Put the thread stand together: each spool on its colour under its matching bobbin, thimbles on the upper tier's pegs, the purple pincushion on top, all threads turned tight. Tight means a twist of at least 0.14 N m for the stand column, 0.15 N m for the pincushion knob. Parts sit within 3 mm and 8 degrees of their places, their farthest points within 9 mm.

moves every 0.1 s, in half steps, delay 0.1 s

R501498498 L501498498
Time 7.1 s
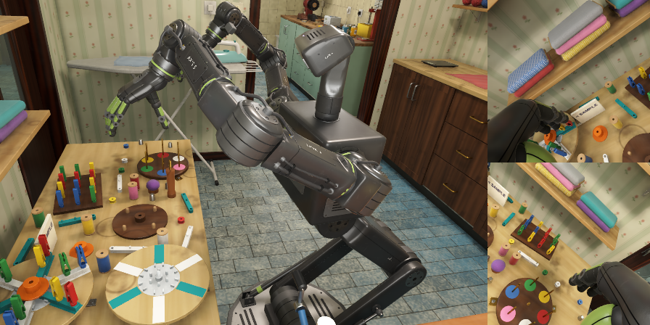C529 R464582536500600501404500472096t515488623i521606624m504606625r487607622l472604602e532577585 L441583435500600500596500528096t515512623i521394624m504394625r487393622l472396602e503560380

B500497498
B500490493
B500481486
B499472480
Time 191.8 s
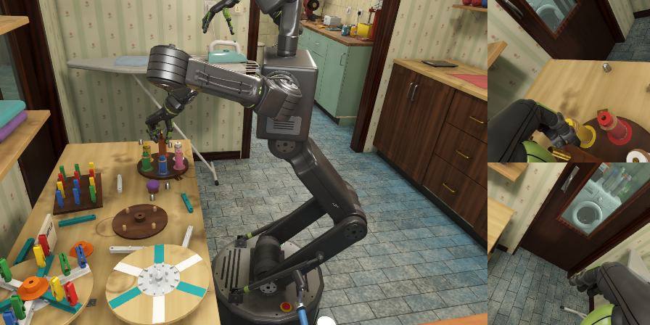C529 R476559637500600500400500507096t515488623i521606624m504606625r487607622l472604602e556555660 L432637529500600499588499453020t516471624i524437625m506436625r490457556l478458551e457553450

L499498497503558499500t500486496i498509497
L501498498500540500500
L501498498500534500500
L499498497500534500500t500487497i499508498m500506498
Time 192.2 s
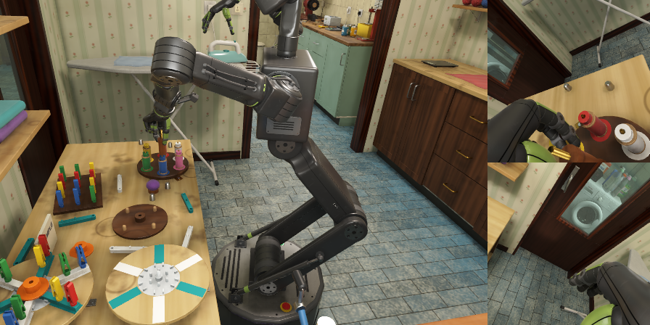C529 R476559637500600500400500507096t515488623i521606624m504606625r487607622l472604602e556555660 L432637529500600500554500416020t516471624i524437625m506436625r490457556l478458551e461545448

L499498497500532500500e498502499
L498498499500536500500e490556463
L501498498500546500500t499487496i498506498m500504498e487598445
L501498498500552500500t499488497i499505499m500503499e489608454
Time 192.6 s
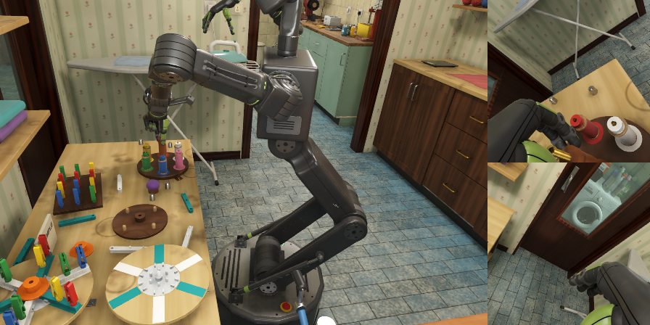C529 R476559637500600500400500507096t515488623i521606624m504606625r487607622l472604602e556555660 L432637529500600500534500406020t516472624i524438625m506437625r490457556l478458551e460549446

L501498498502554501500t498490497i499504499m501502499e490598473
L500498500502564501500m501503499e486596497
L500498500500584500500
L500498500500598500500t498491498
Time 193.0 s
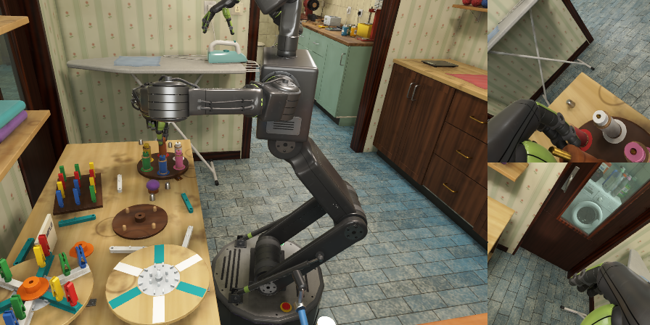C529 R476559637500600500400500507096t515488623i521606624m504606625r487607622l472604602e556555660 L432637529500600500483500401021t516472624i524437626m506436625r490457556l478458551e456575442

L500498500500604500500t499491498
L502498501500604500500t499490498
L502498501499604502500e473504595
L502496501499604502500e475488601
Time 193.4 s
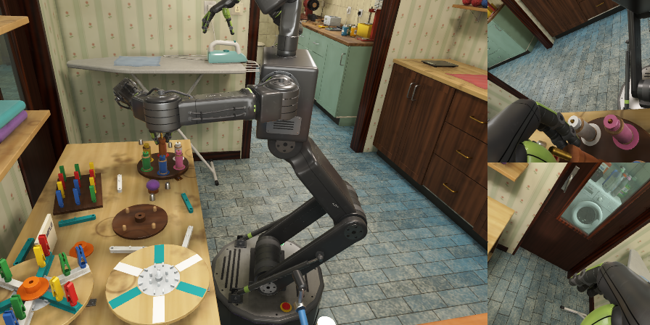C529 R476559637500600501400500507096t515488623i521606624m504606625r487607622l472604602e556555660 L432637529500600501419501441021t516472624i524437626m507436625r490457556l478458551e450581459

L502496501497604501500e487484599
L502496501497604501500t499492497
L500496500499604502500t499492498m500502500e497484582
L501498498499602502500t498493498
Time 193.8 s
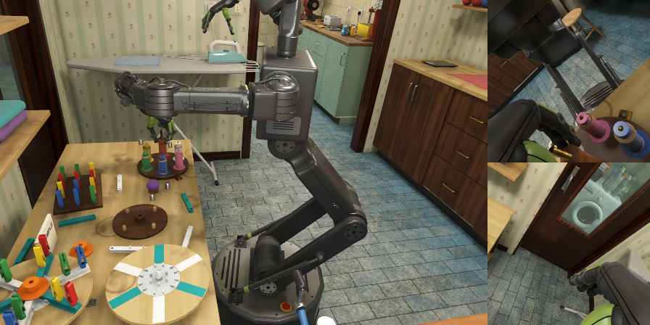C529 R476559637500600501400500507096t515488623i521606624m504606625r487607622l472604602e556555660 L432637529501600501400501506021t516472624i524436626m507436625r490457556l478458551e448580474

L503496499499602504500t498491498m500503499l500500501e502468556
L503496499497592503500t499496499i499503499m500502499e506456544
L501498498497572503500t500499500i500501500m500500499l500500499
L501498498499546504500t500502500i500498500m500498500l500500499
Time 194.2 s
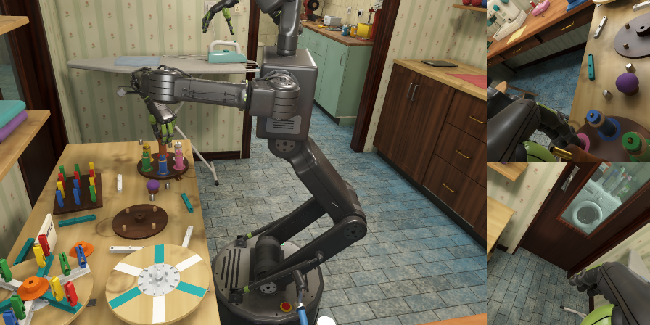C529 R476559637500600501400500507096t515488623i521606624m504606625r487607622l472604602e556555660 L432637529501600501430500572021t516472624i524436626m507436626r490457556l478458551e448573485

L499496497499520502500t500504500i500496500m500495500
L499498497t500510500i500489499m500490500r500501502l501501502
Lt500508500r500500504l501501503
Lt500505500i500494500r500501504l501502506
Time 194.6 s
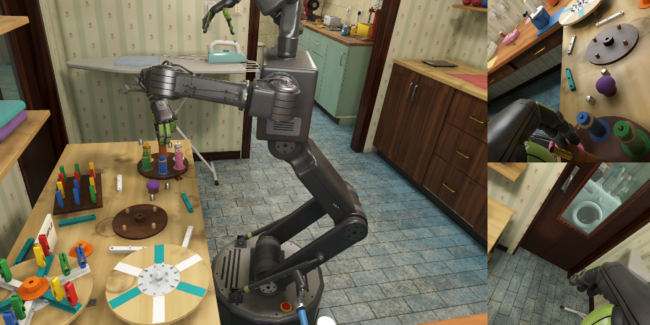C529 R476559637500600500400500507096t515488623i521606624m504606625r487607622l472604602e556555659 L432636529501600500447500585030t516476624i524431626m507431625r490457556l478458551e449572487

L501498498499500502500i499499500r500502506l500502504
L501498496499498502500r500502505l501502503
L503500497500484500500r500501504l501501503
L501500496500464500500t499499500
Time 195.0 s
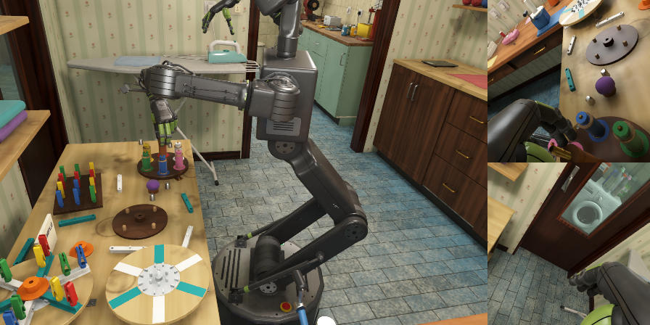C529 R476559637500600500400500507096t515488623i521606624m504606625r487607622l472604602e556555659 L432636529500600500445500583041t516481624i524425625m507425625r490460563l479461556e449572486

L501500498500434500500r500500502e498512487
L501500498502410501500l500500501
L501500498502400501500e496512458
L501500496500400500500l500499501
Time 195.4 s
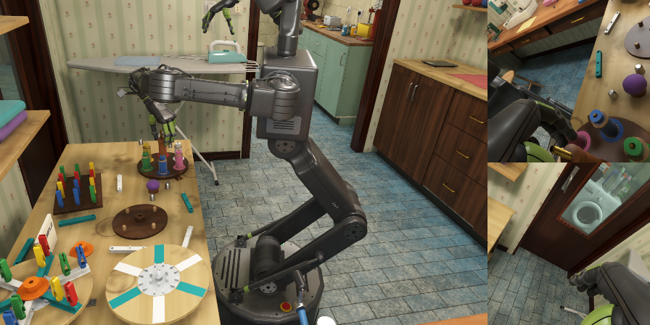C529 R476559637500600501400500507096t515488623i521606624m504606625r487607622l472604602e556555660 L432637529500600500409500542040t515481624i523425625m507425625r490460566l479462559e448575480

L501496496500398500500e501504430
L503496497500398500500
L503496499500398500500
L503498499502398501500e520490405
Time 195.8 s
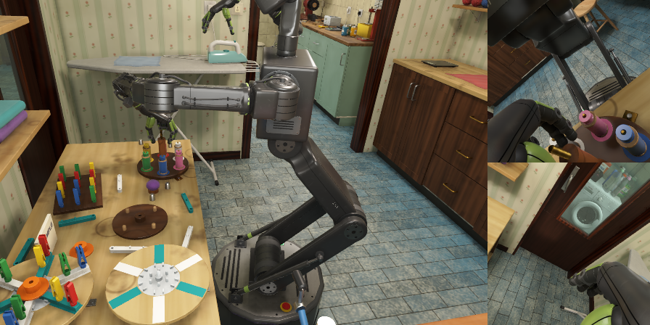C529 R476559637500600500400500507096t515488623i521606624m504606625r487607622l472604602e556555660 L432637529500600499406500466040t515481624i523425625m507425625r490460566l479461559e449577463

L501498496501398503500m500501500
L503498497499400502500
L503498499502400501500e531466428
L503498499502400501500
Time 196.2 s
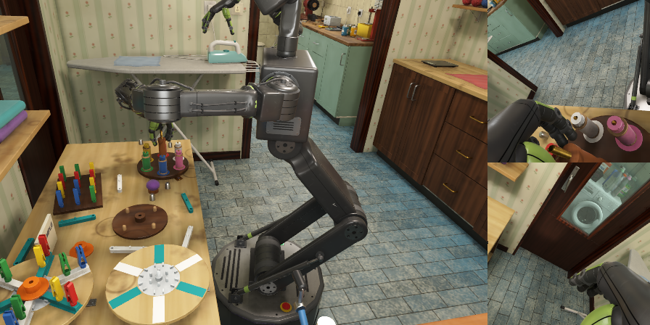C529 R476559637500600500400500507096t515488623i521606624m504606625r487607622l472604602e556555660 L432637529500600499457499410040t515480624i523425625m507426625r490460566l479461559e455571444

L503498499502416501500
L503498499501432503500e518426496
L501498498499436502500
L501496498500446500500e513396547
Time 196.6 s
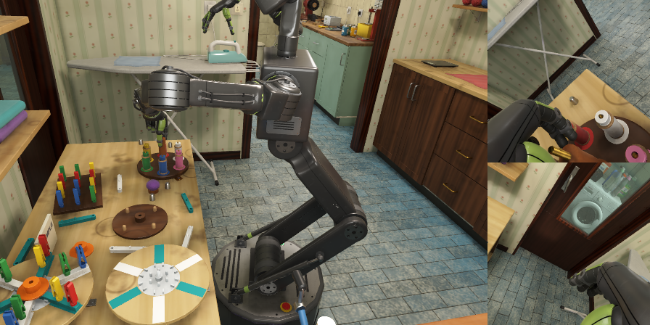C529 R476559637500600500400500507096t515488623i521606624m504606625r487607622l472604602e556555660 L432637529499600499517500401040t515480624i523425625m507426625r490460566l479461559e460555443

L501496496502460501500
L501498496500468500500e510440544
L503500497501470498500
L503500499501470498500
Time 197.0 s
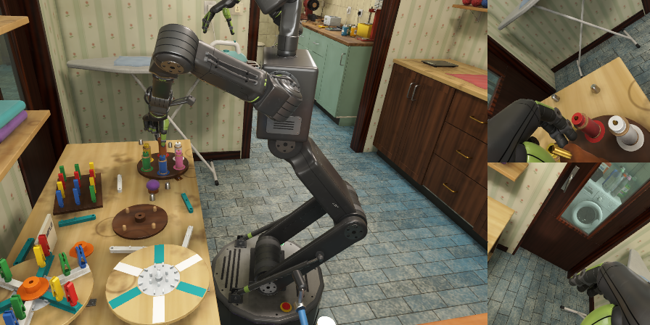C529 R476559637500600500400500507096t515488623i521606624m504606625r487607622l472604602e556555660 L432637529500600499545500411040t515480624i523425625m507426625r490460566l479461559e462541451

L500498500500468500500e490544467
L499498497500464500500
L499498497500444500500
L500498500500422500500
